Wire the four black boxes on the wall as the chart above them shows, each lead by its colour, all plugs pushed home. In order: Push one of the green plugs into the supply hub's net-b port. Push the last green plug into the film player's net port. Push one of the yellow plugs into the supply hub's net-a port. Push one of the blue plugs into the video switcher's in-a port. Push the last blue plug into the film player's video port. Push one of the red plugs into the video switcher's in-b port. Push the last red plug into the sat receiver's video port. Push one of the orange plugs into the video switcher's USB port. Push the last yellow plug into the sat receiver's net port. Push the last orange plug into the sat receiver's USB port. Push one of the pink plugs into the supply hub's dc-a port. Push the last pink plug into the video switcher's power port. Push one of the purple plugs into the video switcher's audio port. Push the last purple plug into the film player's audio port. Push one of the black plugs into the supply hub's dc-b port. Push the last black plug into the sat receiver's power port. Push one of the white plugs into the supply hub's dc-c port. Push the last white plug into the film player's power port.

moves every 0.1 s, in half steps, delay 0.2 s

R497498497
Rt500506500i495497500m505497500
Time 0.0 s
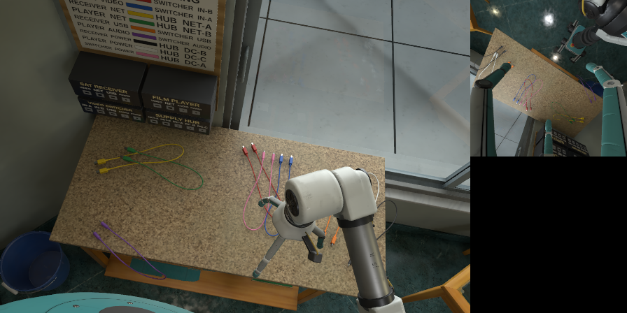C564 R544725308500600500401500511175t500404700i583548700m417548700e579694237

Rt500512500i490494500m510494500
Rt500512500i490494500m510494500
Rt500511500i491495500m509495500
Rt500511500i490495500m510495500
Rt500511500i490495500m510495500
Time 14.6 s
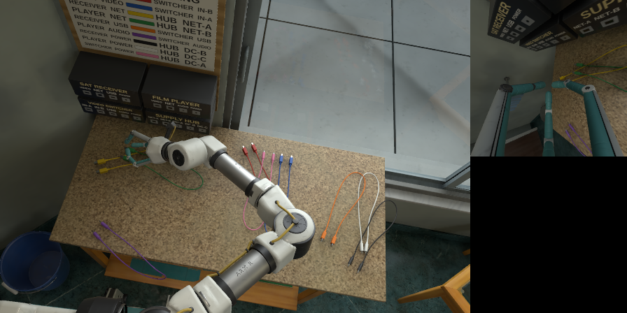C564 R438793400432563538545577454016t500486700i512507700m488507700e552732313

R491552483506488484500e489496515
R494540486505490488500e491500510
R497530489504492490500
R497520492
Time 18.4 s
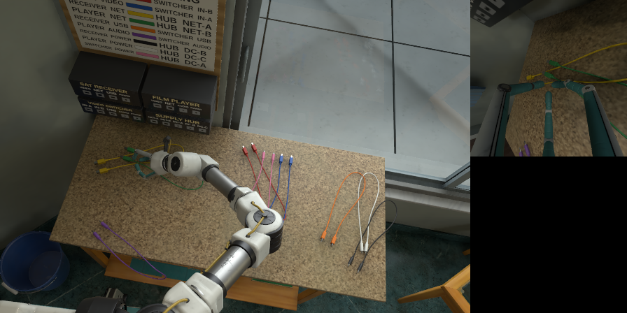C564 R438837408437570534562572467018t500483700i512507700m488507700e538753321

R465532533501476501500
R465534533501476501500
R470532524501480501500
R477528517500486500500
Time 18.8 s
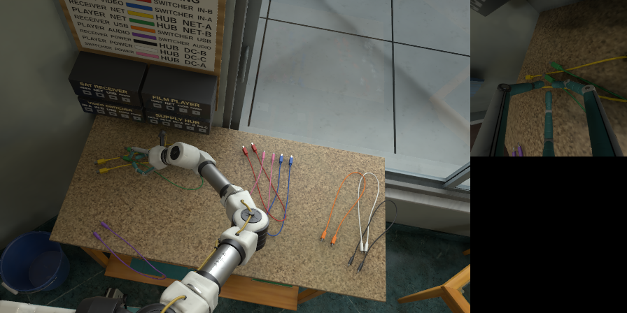C564 R433842413432569525565572476018t500483700i512507700m488507700e530760324

R485526508
R489522503
R492518500501500499500
R494512500
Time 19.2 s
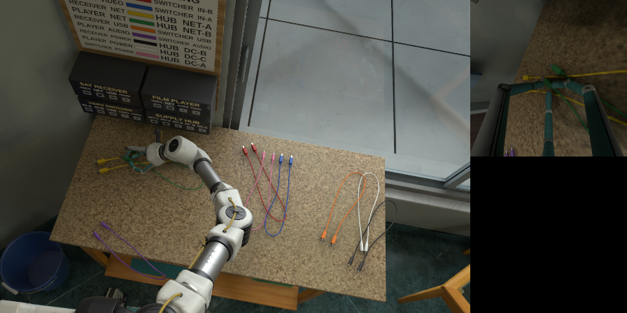C564 R429847415430569519566572481018t500483700i512507700m488507700e519766327

hold
hold
hold
Ri493496500m507498501
hold
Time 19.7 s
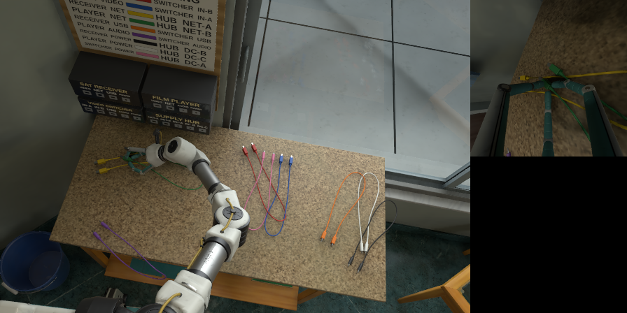C564 R428849416431569519567572481017t500483700i512507700m488505699e518767327

hold
Ri495497499m505500499
Ri493497498m507501498
Ri490496497m509501497
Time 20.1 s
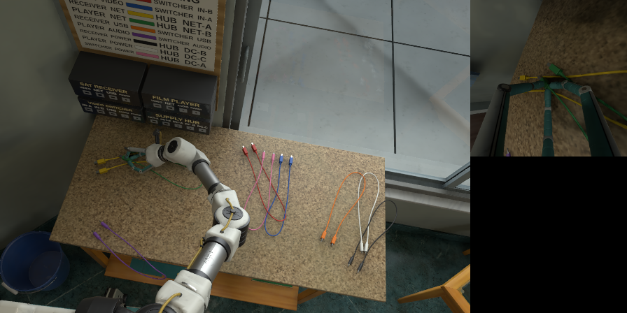C564 R428850416431569519567572481011t500483700i509504700m492503700e517767327

Ri488496496m511502497
Ri487496495m513503496
Ri485496494m515504496
hold
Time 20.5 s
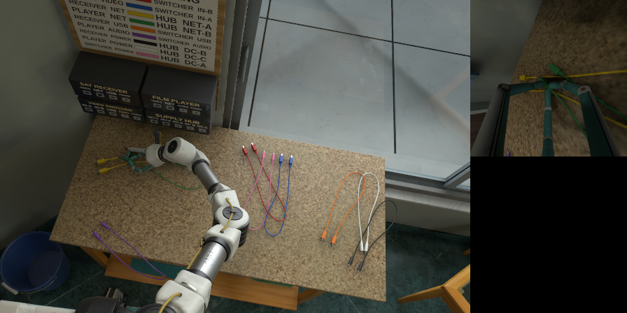C564 R428850416431569519567572481009t500483700i507503700m492502700e517768327

hold
R498496496
R498492493
R498484482
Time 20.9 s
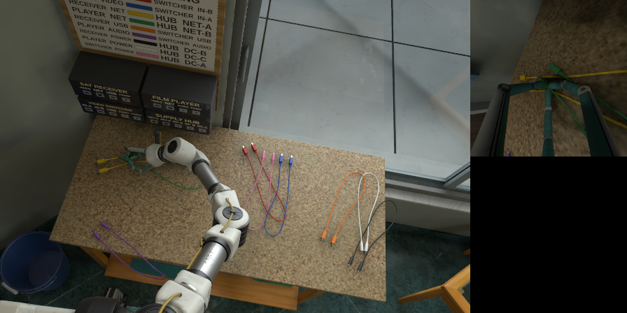C564 R428850416431569519567572481009t500483700i507503700m493503700e517768327

R497478470
R497472459e543480488
R496470453e545476487
R497472456
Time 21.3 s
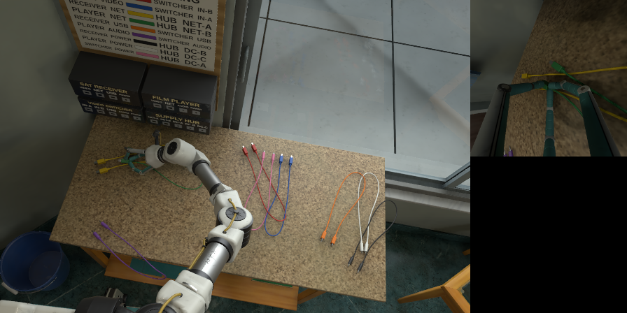C564 R428848413431569519567572481010t500483700i506501699m494508700e521766326

R497478465i499506501m499489498
hold
R498494490i510507505m491493502
Rm499496500
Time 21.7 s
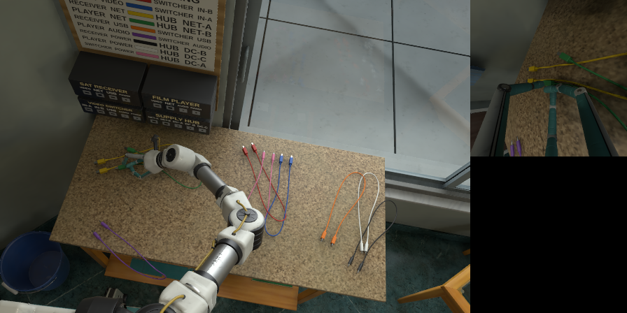C564 R428844406431569520567572481009t500483700i495497695m503509698e528762324

Ri501500500m502501500
Rm501501500
R498496496t500503500i507504500m493505500
R499488489503494500500i507504500m493505500
R503480479507488498500t500502500
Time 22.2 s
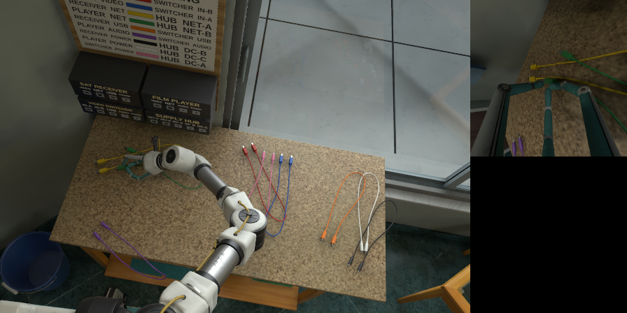C564 R428843405431569519567572481008t500483700i506504700m494503700e529762324

R509468473510478498500
R512464475513472498500
R518466492513468498500
R520476510513468498500
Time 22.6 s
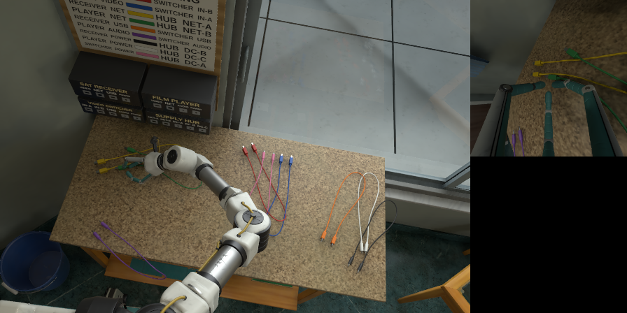C564 R429840402430569516569572490017t500485700i513508700m487507700e531760323

R519494523513474498500
R514508523510480498500
R508520515506488500500
R503520508
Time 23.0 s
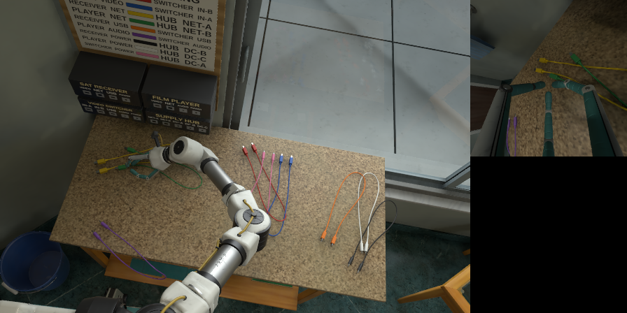C564 R433837403428569509569572508017t500485700i513508700m487507700e531760323

hold
R499504499501500499500
hold
hold
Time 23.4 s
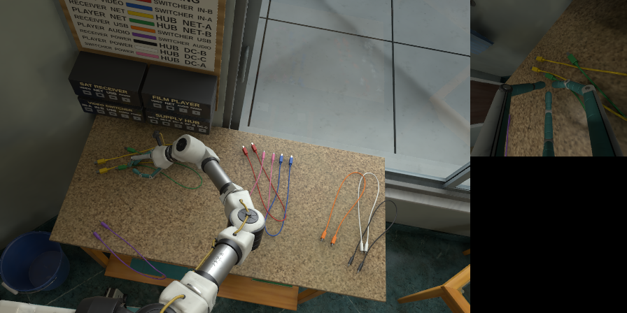C564 R434840405427568507569572512017t500485700i513508700m487507700e527763324

hold
hold
R499498499
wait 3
R493502502
R483508506500498500500
R472516513
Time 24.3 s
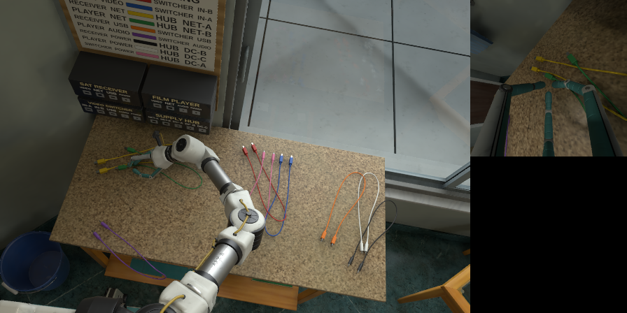C564 R434840405428569508569571512017t500485700i513508700m487507700e527762324

R465520514
R468522514500498500500
R475522510
R482520505
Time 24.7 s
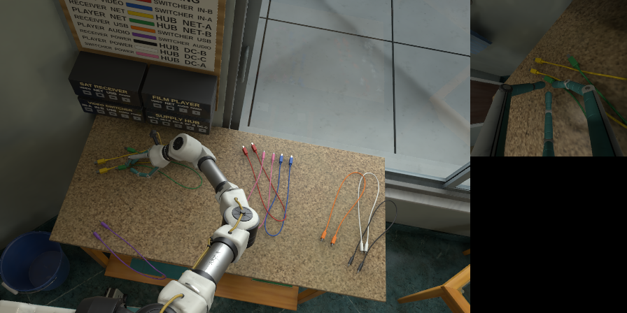C564 R430843407428569507569571513017t500485700i513508700m487507700e522764326

R489518501
R490514499
R493514499
R494510500
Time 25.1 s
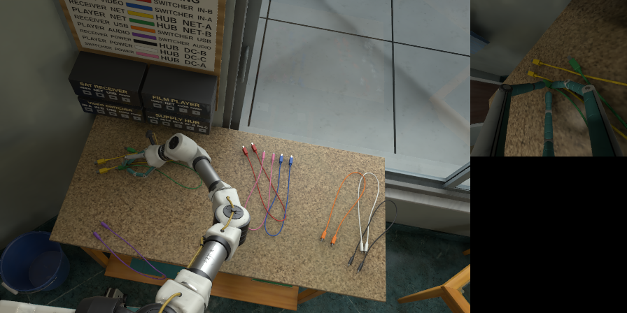C564 R427847408427568506569572513017t500485700i513508700m487507700e517767328

R496508502
R494504503
R496502502
hold
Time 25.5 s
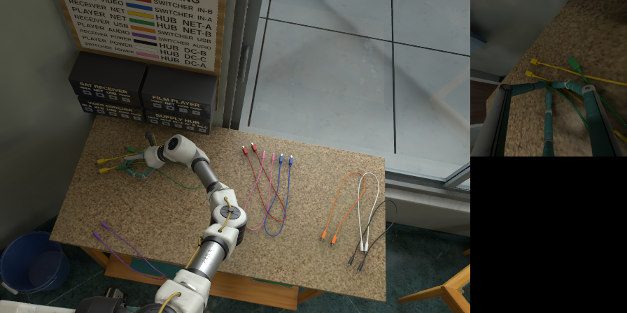C564 R426849408427569506569572513017t500485700i513508700m487507700e515768328

hold
R497498500i493496500m502500500
Rm512495500
Rm512495500
R499498499
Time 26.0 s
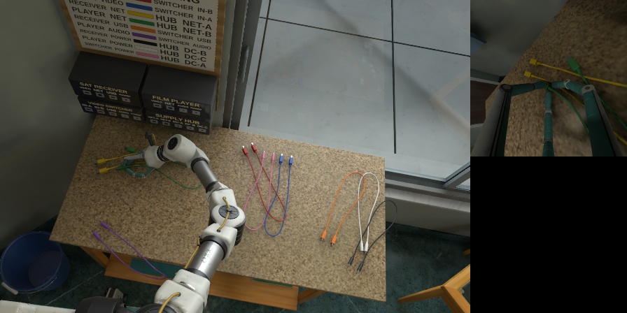C564 R426849409427569506569571513015t500485700i511507700m487506699e515768328

Ri494499499
Ri490499497
Ri487499496
Ri484499494
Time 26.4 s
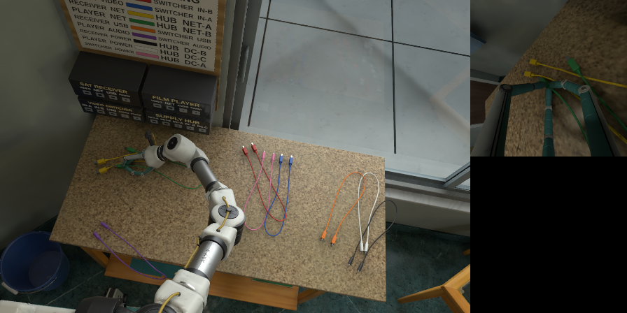C564 R426850409427569506569571513008t500485700i510503701m494503701e514768328

Ri483500493m507498498
Ri483500493
hold
hold
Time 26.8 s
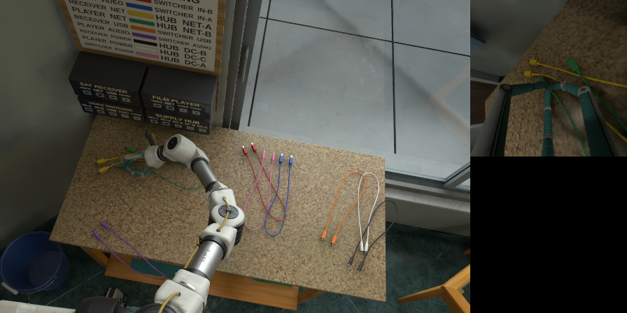C564 R426850409427569506569571513007t500485700i505503699m490503702e514768328

hold
hold
hold
R498494496
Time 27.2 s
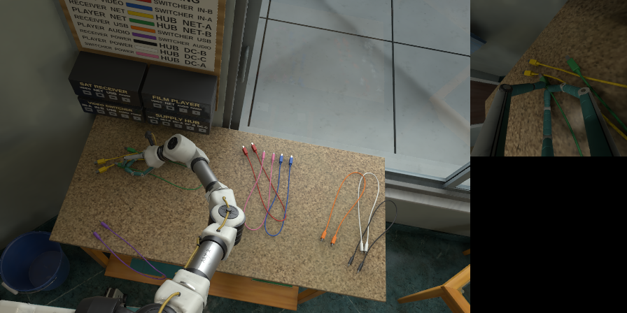C564 R426849409427569506569571513007t500485700i501504697m489502703e514768328

R498488493
R499478489
R501468482
R502458474
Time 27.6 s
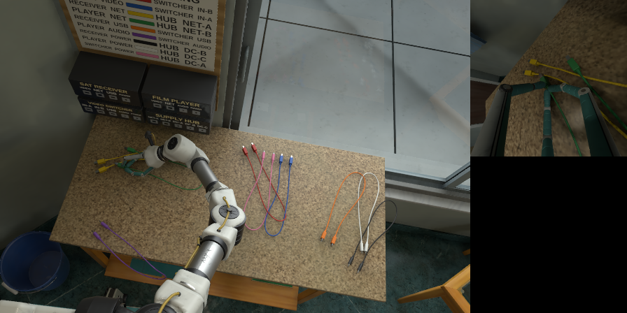C564 R426849409428569506569571513008t500485700i501504697m489503703e515768328

R503454470
R501458472
R502468477
R501480484
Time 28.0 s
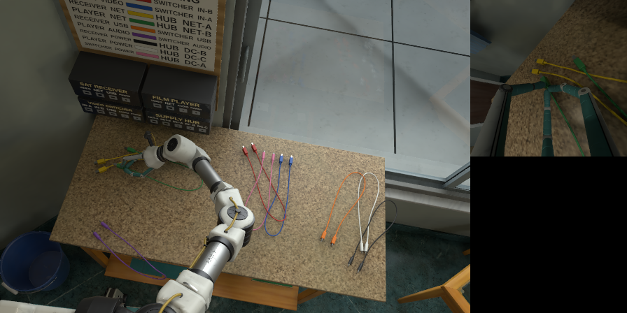C564 R426843405428569507569571513008t500485700i501505697m489503703e522765327

hold
hold
hold
hold
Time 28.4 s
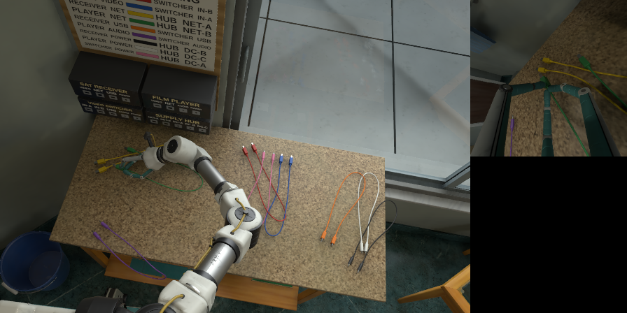C564 R427839402428569506569571513008t500485700i501505697m489503703e526763325

hold
R501498496499506499500
R507496493498512496500
R512496487498522496500
R516492482497530494500e544472481
R520494478497536494500e550462481
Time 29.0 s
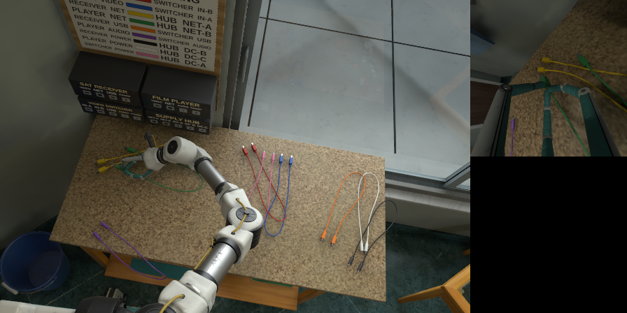C564 R428839402428569508570571511008t500485700i501505697m489503703e527762325

R520492478497540494500e549452485
R520498475495540493500e542450490
R520502475495542493500
R520508475497542492500
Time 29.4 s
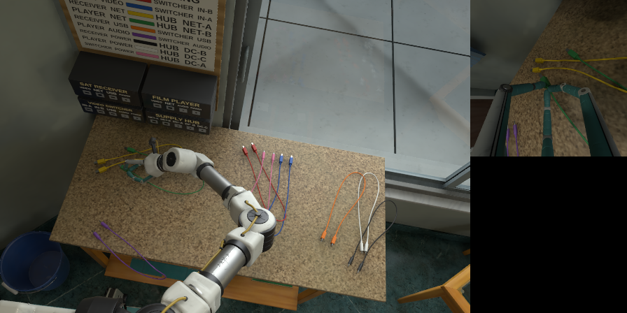C564 R432838400434572521573568495008t500485700i501505697m489503703e535756322

R519512476497542492500
R519516476495538493500e496436526
R517518478494536495500e500472508
R515522481494532495500
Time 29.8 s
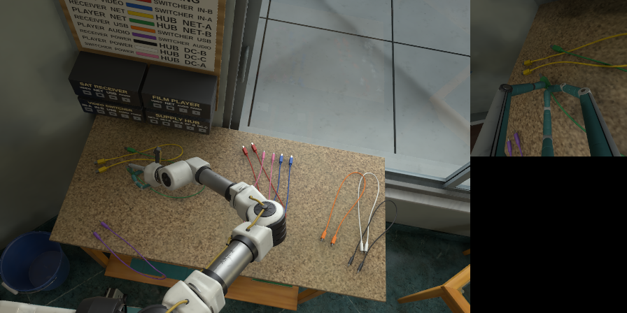C564 R436840397444575536572565475008t500485700i501505697m489503703e539743324

R512522487497526494500
R508524494498518496500
R506522497500510497500
R500520497
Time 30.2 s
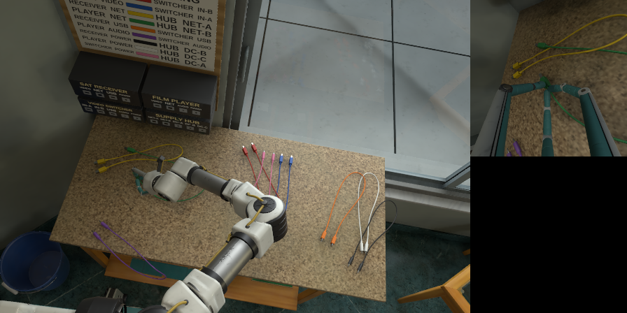C564 R440844394454577543567562460008t500485700i501505697m489503703e539742325

R497514497
R497508497
hold
hold
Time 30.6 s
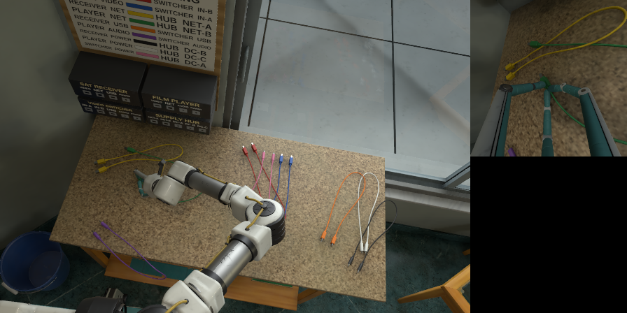C564 R441848394457578545566562457008t500485700i501505697m489503703e538745324

hold
Ri514503503m499506496
Rt500494500i522507503m493510496
Rt500489500i530511502m486513495
